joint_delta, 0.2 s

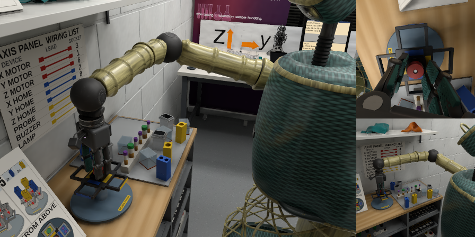R joints 104 -5 86 81 -76 -87 22, 644 336 135, 0 0 -100, 90 -44 0, 38. Torso joints 492. Camera 276 907 653, 20 -86 -48, -97 -24 3

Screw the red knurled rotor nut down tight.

R486501516501485486249499
